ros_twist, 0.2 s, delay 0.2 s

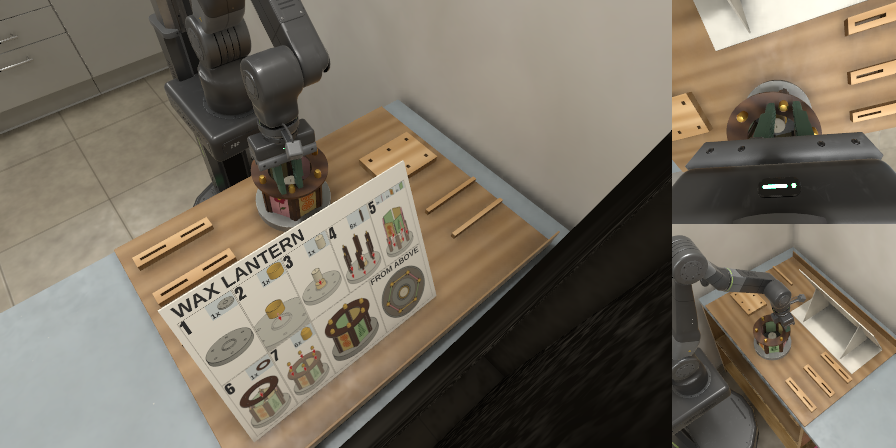R 489 -94 146, 14 -3 -99, -18 -98 0, 25. Base. Camera 944 -339 760, -44 35 -83, 61 79 1

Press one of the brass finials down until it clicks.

twist: {linear: {x: 0.010, y: -0.002, z: 0.037}, angular: {x: 0.09, y: 0.32, z: 0.00}}
gripper: {position: 0.000}
cmd_vel: {linear: {x: 0.000, y: 0.000}, angular: {z: 0.00}}
